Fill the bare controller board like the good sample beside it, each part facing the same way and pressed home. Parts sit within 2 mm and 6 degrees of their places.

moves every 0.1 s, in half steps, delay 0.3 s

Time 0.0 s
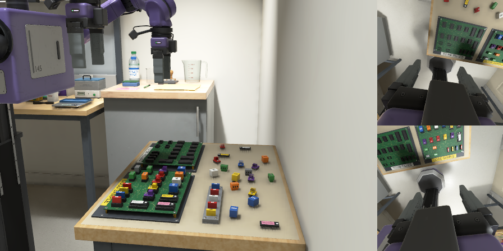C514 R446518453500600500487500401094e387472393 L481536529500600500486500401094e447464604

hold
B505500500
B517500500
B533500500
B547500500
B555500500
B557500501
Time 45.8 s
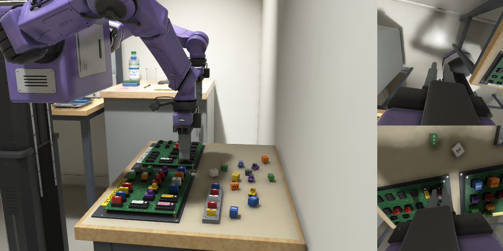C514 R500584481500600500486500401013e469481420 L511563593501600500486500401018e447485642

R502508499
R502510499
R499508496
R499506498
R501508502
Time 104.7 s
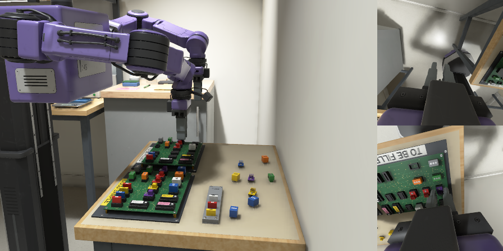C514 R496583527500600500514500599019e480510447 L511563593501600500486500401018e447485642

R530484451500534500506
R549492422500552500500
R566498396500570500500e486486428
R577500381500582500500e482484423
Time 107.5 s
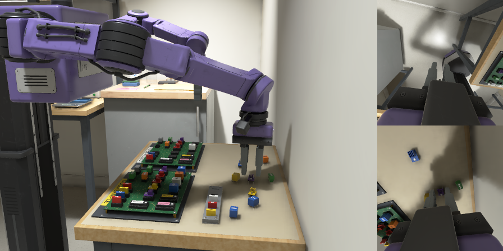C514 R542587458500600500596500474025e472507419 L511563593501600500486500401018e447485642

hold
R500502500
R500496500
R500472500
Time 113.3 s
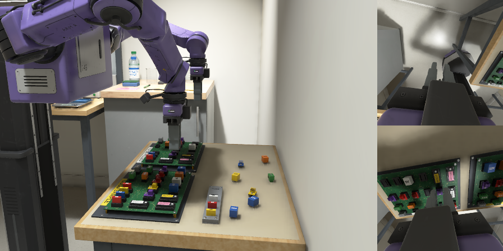C514 R494579489500600500493500400025e470483419 L511563593501600500486500401018e447485642

R603504379500420500500e470544445
R606508376500418500500e478544461
R607518375499418498500e485544474
R608526375499416498500e495550487
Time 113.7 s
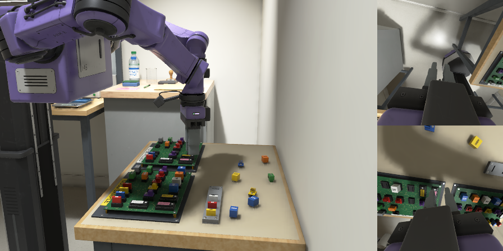C514 R509579472500600501532501405025e465490409 L511563593501600500486500401018e447485642

R603528381499420498500e504550499
R594518389499426498500e509544505
R578510411499440498500e513532512
R558506434499454498500e512526515
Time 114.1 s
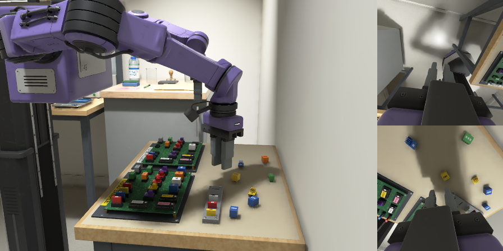C514 R525581454500600501568501426025e463495406 L511563593501600500486500401018e446485642

R538506459499470498500
hold
hold
hold
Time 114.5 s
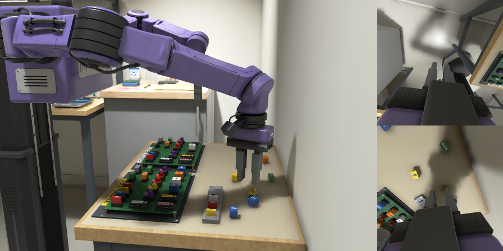C514 R539584438499600501589501455025e465503408 L511563593501600500486500401018e447485642

hold
R501510502
R503522501498498501500
R502528499
R502526499
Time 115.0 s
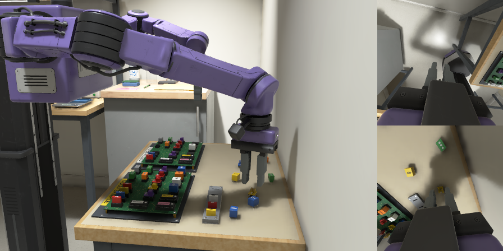C514 R540584437500600500590500457025e465503408 L511563593501600500486500401018e447485642

R500516500
R500508500499500498475
hold
hold
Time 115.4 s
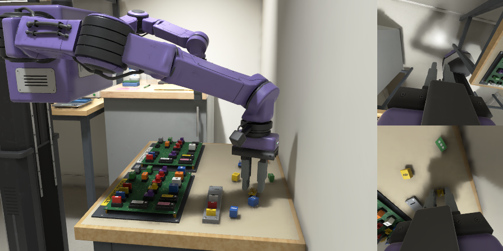C514 R540588437499600500591500458025e466505409 L511563593500600500486500401018e447485642

hold
R500496500
R500472500
R497448503
R489446515502508499500
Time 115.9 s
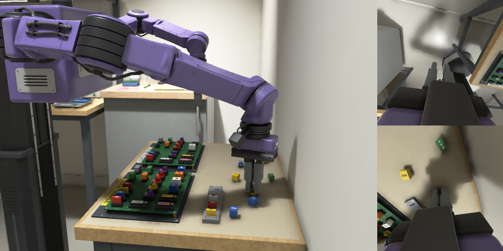C514 R540589437500600499591500458009e466505409 L511563593501600500486500401018e447485642

R476464531501518502500e489480487
R456486558501534502500
R442494581501546502500
R426490601500558500500
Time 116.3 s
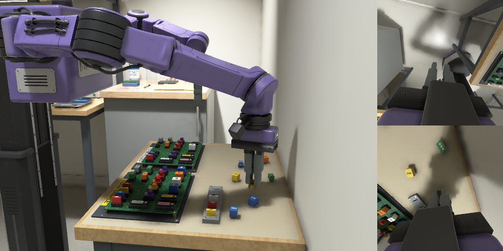C514 R540583438501600500590499457009e465502408 L511563593500600500486500401018e447485642

R416480613500564500500e500458504
R410474620500568500500e504460511
R411476622501570502500e511458522
R411484622501570502500e521458537
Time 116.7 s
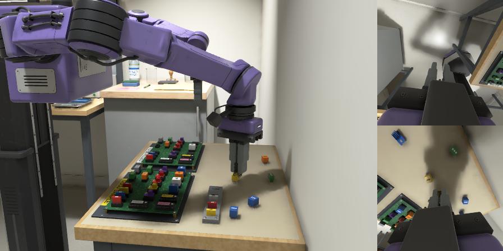C514 R529580452501600500575499434009e464496407 L511563593500600500486500401018e447485642

R411492622501570502500e526454548
R411498622501570502500e529458557
R412500619502570499500e532462569
R419500610502566499500e531466572
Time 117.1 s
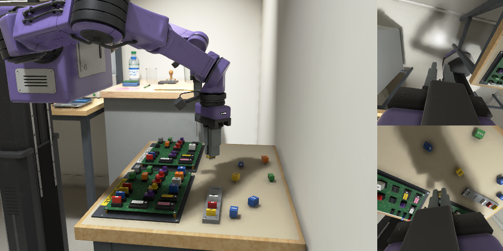C514 R516577470501600499547499412009e466490410 L511563593500600500486500401018e447485642

R427502598500558500500e527468573
R442508577501544502500e523480562
R459516555501532502500e517492549
R478528530e514508529
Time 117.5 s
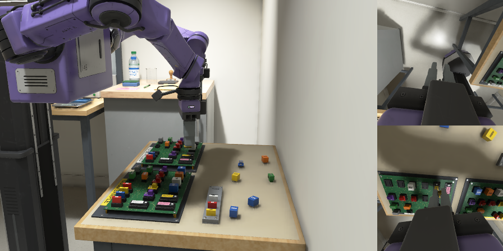C514 R501576490501600499509499400009e471483421 L511563593500600500486500401018e447485642

R490536513502508499500e510518515
R496530501
hold
hold
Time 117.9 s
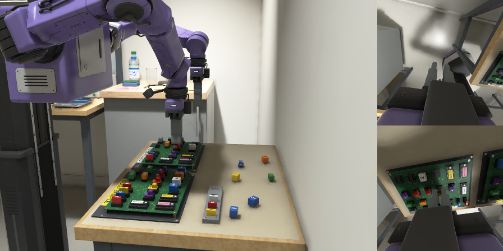C514 R493579501500600499487499401009e475482431 L511563593501600500486500401018e447485642

R500500500
hold
hold
R502500499
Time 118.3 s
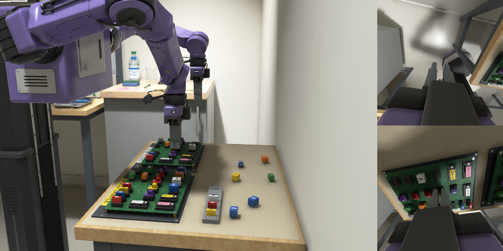C514 R492582501500600500486500401009e475483431 L511563593501600500486500401018e447485642

R502502499
R502506499
R502508499
R501508497
R500506496
R500506500
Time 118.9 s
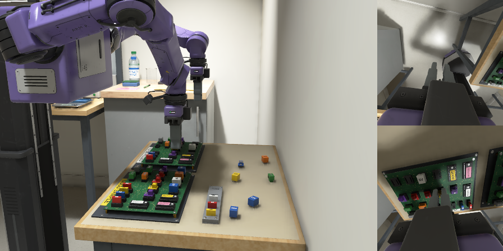C514 R493583501500600500486500401009e475484431 L511563593501600500486500401018e447485642

R501506504
R501510504
R500516500
R500524500
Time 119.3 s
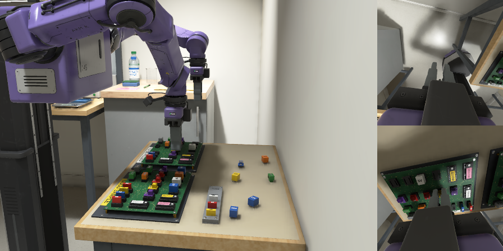C514 R493584500500600500486500401009e475484432 L511563593501600500486500401018e447485642

R500530500
hold
R500526500
R500512500
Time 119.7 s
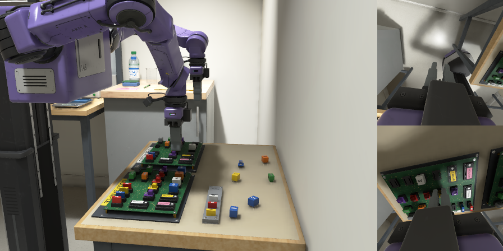C514 R493584500501600500486500401009e475484432 L510563593501600500486500401018e447485642

R500498500e499500496
R500494500e499500496
Re499502492
hold
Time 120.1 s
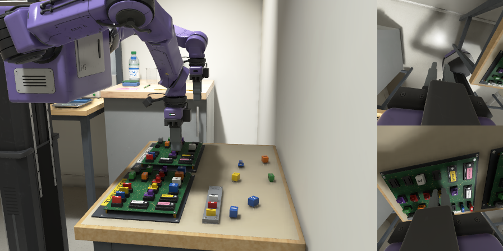C514 R493584500501600500486500401009e475484432 L511563593501600500486500401018e447485642

hold
hold
hold
R500494500501500502510
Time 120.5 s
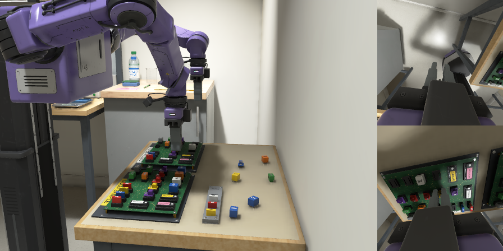C514 R493584500501600500486500401009e475485431 L511563593500600500486500401018e447485642

hold
hold
hold
R500494500
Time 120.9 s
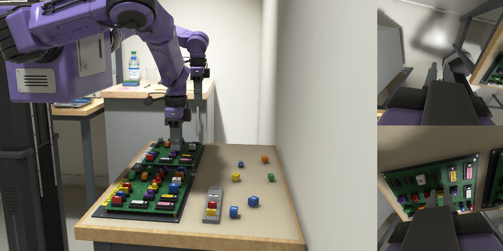C514 R493583501500600500486500401019e475484431 L511563593501600500486500401018e447485642

R500480500
R503470490
R506474472
R513484441
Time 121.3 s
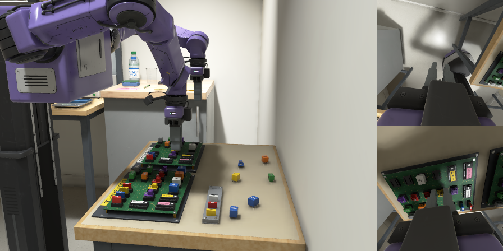C514 R493583501500600500486500401019e475484431 L511563593500600500486500401018e447485642

R521494408e466500425
R531498378e451506405
R535500357e442516398
R538500347e431514398
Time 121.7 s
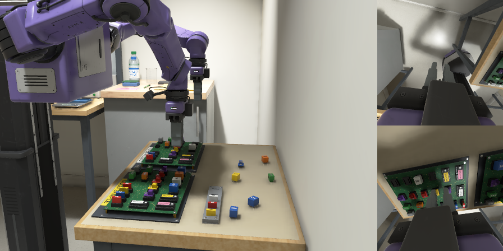C514 R495579493500600500486500401019e471481424 L511563593500600500486500401018e447485642

R538500343e428518406
R538500343e425518416
R540500340497498499500e427522426
R540500342e432522439
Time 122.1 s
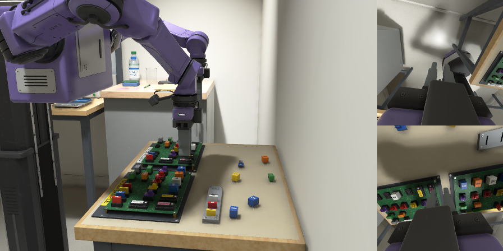C514 R501579468500600501486501401019e461484406 L511563593501600500486500401018e447485642

R540500340e439524449
R538502347e448522461
R535504361e460522471
R530512385
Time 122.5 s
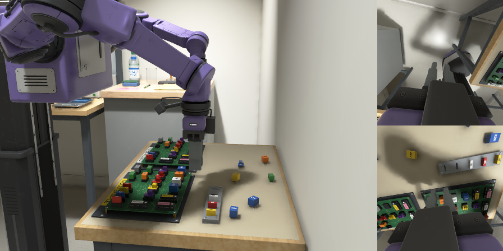C514 R508579445500600500487500401019e451486397 L511563593501600500486500401018e447485642

R522526414
R515528445
hold
R503508490
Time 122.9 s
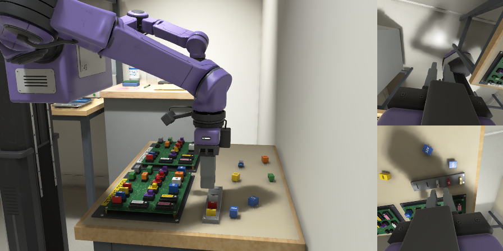C514 R514580421500600500487500401019e444491390 L511563593501600500486500401018e447485642

hold
R500500500
hold
R501502502
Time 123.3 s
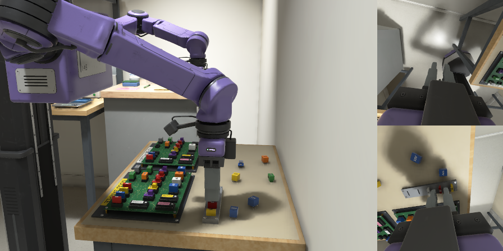C514 R515583417500600500487500401019e444492390 L511563593501600500486500401018e447485642

R501512502
R501524502500502500500
R500530500
R500526500
R500518500
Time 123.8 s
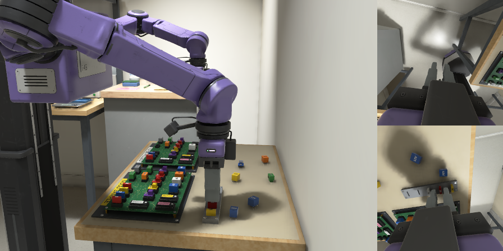C514 R515584417500600500487500401019e444493391 L511563593501600500486500401018e447485642

R500510500500500500481
hold
hold
hold
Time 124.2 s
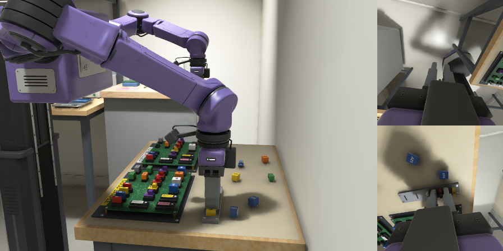C514 R515588417500600500486500401007e446494391 L511563593501600500486500401018e447485642

R500494500
R500468500
R499442503e482482492
R493432516e477480490
R484440535
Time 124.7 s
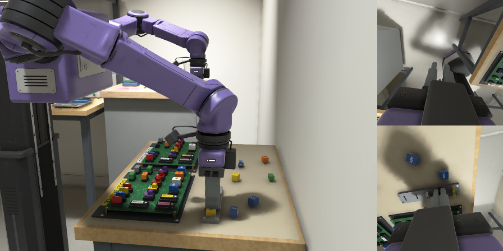C514 R515588417500600500486500401005e446494391 L511563593501600500486500401018e447485642

R472462565
R460480594
R450494617
R442498629e524482518
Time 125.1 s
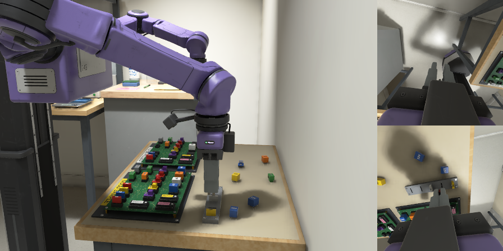C514 R514579420500600500486500401005e443491390 L511563593500600500486500401018e447485642

R439500634e534482525
R438498637e543482532
R438500637e551476542
R439500638e560476554
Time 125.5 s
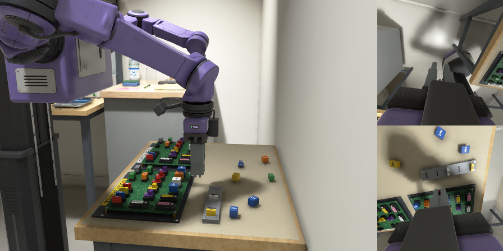C514 R506576437500600499486499401005e445487392 L511563593500600500486500401018e447485642

R438500637e568478568
R439498638e569478576
R438500637e572482588
R440500636
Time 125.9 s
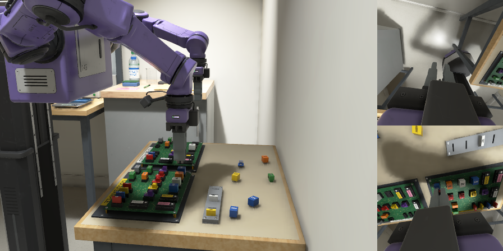C514 R494576463500600499486499401005e456482402 L511563593501600500486500401018e447485642

R444500625
R450502612e550490594
R462508588e539502575
R473516562
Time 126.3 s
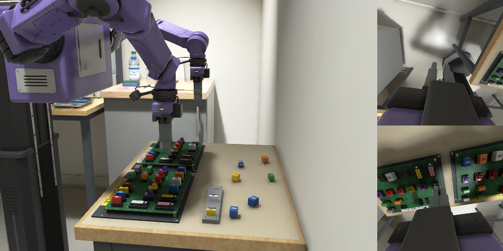C514 R485576483500600499486499401005e465479413 L511563593501600500486500401018e447485642

R486528536
R493534516
R497528503
R500516500
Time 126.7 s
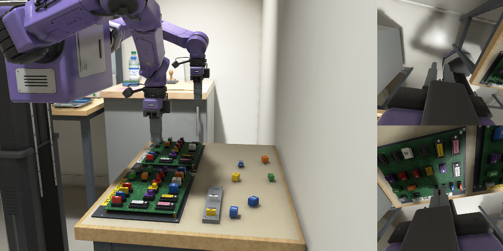C514 R478578500500600499486499401005e473479429 L511563593501600500486500401018e447485642

hold
hold
hold
R502504499
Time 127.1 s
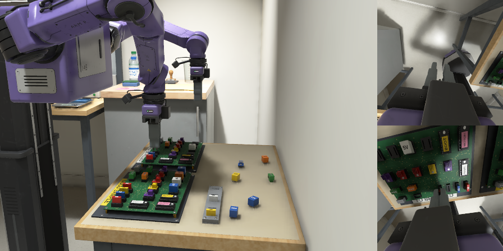C514 R477582501500600500486500401005e474481431 L511563593500600500486500401018e447485642

R501510497
R500510496
R499508496
R500508500
R499510503
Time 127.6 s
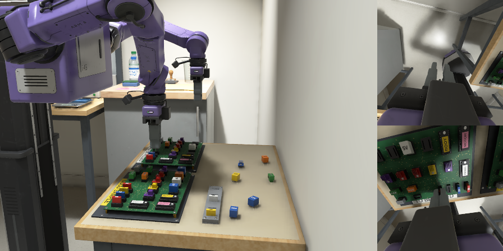C514 R477583501500600500486500401005e474481431 L511563593501600500486500401018e447485642

R501516502
R500524500
R499532498e507524501
R499538498e508530499
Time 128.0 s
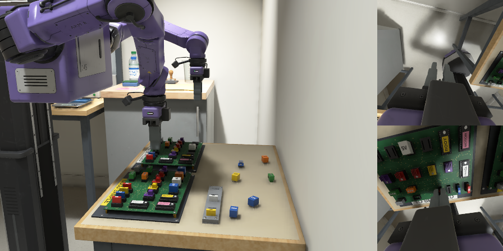C514 R477583501500600500486500401005e474481431 L511563593501600500486500401018e447485642

hold
R500524500
R500510500
R500496500
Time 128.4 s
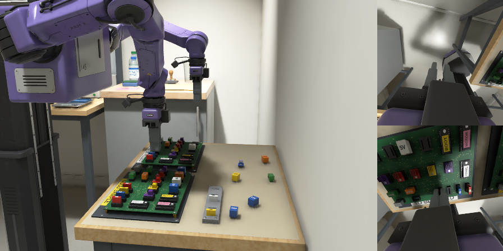C514 R477585501501600499486500401005e475483432 L510563593501600500486500401018e447485642

R500494500
R500492500
hold
hold
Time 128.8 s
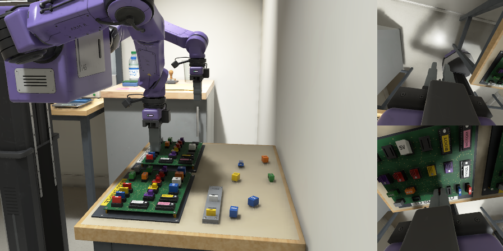C514 R477585501500600500486500401005e475483431 L511563593500600500486500401018e447485642

hold
hold
R500492500500500500510
hold
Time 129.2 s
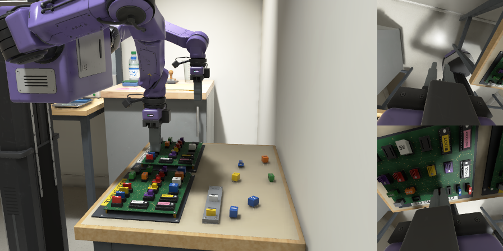C514 R477585501500600500486500401005e475483431 L511563593500600500486500401018e447485642

hold
hold
R499494498
R499478498
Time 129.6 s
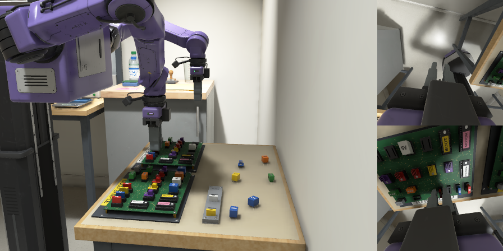C514 R477584501500600500486500401015e475482431 L511563593501600500486500401018e447485642

R503468490
R509470475e482486466
R522482446500500500505e474496441
R534492413e461502419
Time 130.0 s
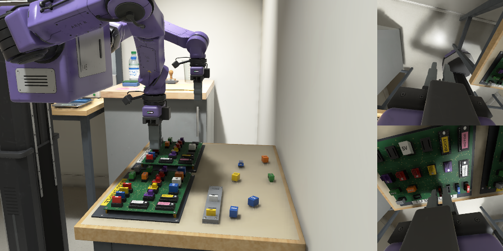C514 R477581500500600500486500401015e474480430 L511563593500600500486500401018e447485642

R544498383e446510397
R551500363e432514389
R556500353e422518391
R557502350e418520401
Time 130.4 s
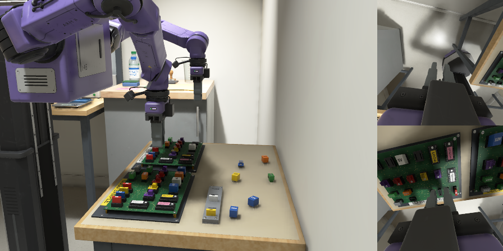C514 R482579488500600500486500401020e468480418 L511563593500600500486500401018e447485642

R559502350e418522414
R558502350e422524428
R560500349e429526440
R558500348
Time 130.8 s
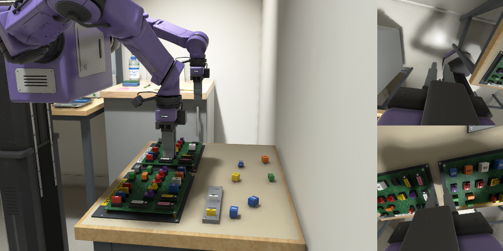C514 R492579464500600501486501401020e455483400 L511563593501600500486500401018e447485642

R558500348
R558500348
R556502355e471520481
R553502367e482520488
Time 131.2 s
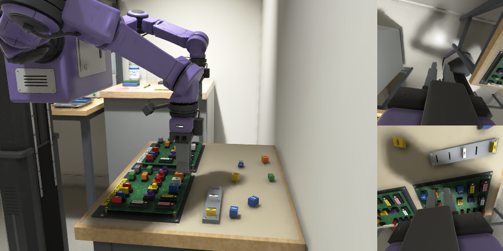C514 R502579439500600501486501401020e443487391 L511563593501600500486500401018e447485642

R544512390e493518494
R534524418e506520500
R520530447e510514503
R511520474e507510501
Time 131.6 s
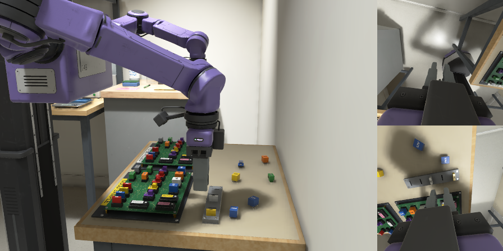C514 R511579416500600500486500401020e439491388 L511563593501600500486500401018e447485642

hold
hold
hold
hold
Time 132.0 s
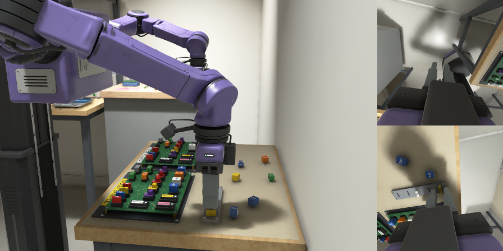C514 R514583409500600500486500401020e440492389 L511563593500600500486500401018e447485642

R500514500500498500500
R501524502
R498530501
R500526500500498500500
R500518500
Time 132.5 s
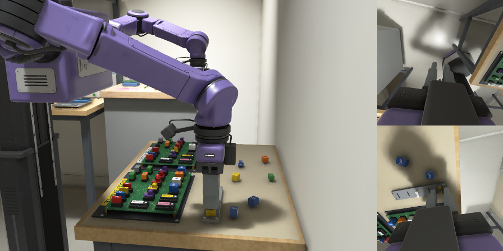C514 R514583409500600500486500401020e441493389 L511563593501600500486500401018e447485642

R500510500500500500480
hold
hold
hold
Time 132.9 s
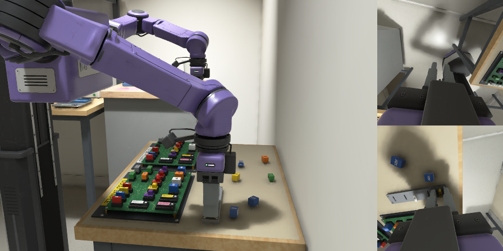C514 R514588409500600500488500401020e442494389 L511563593501600500486500401018e447485642

R500496500
R500470500
R499442503
R493430516
R484440536
